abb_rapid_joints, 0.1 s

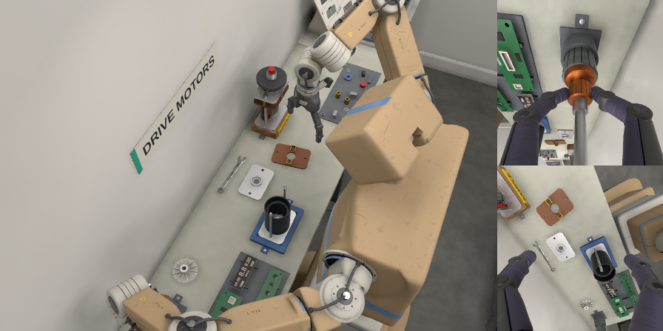R joints 145 31 -112 127 -67 40 34, 296 -213 317, 0 0 -100, -87 49 0, 114, tips 0 -65 146, 0 66 147. L joints 107 48 -127 73 -55 34 -52, 459 378 132, 5 -36 -93, 99 13 0, 23, tips 0 20 145, 0 -19 146. Torso joints 488. Base. Camera 22 613 1388, 28 -49 -83, -89 -44 -4
T_ROB_R: MoveAbsJ [145.0,30.8,-112.5,126.7,-67.5,40.0,34.2], vmax, fine, tool0;
T_ROB_R: g_MoveTo 114.1;
T_ROB_R: Set_thumb [0.0,-65.2,146.1];
T_ROB_R: Set_index [0.0,65.5,146.9];
T_ROB_L: MoveAbsJ [106.8,48.4,-126.8,73.0,-55.0,34.2,-51.9], vmax, fine, tool0;
T_ROB_L: g_MoveTo 22.5;
T_ROB_L: Set_thumb [0.0,19.8,145.2];
T_ROB_L: Set_index [0.0,-19.4,145.8];
Set_torso [487.7];
Set_base [0.0,0.0,0.0];

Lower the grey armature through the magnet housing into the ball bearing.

T_ROB_R: MoveAbsJ [145.1,30.8,-112.5,126.7,-67.5,40.0,34.2], vmax, fine, tool0;
T_ROB_R: g_MoveTo 114.2;
T_ROB_R: Set_thumb [0.0,-66.1,146.4];
T_ROB_R: Set_index [0.0,65.8,146.8];
T_ROB_L: MoveAbsJ [106.9,48.5,-126.8,73.1,-55.1,34.2,-51.9], vmax, fine, tool0;
T_ROB_L: g_MoveTo 7.3;
T_ROB_L: Set_thumb [0.0,-15.6,124.9];
T_ROB_L: Set_index [0.0,28.3,112.3];
Set_base [-0.1,0.2,0.0];
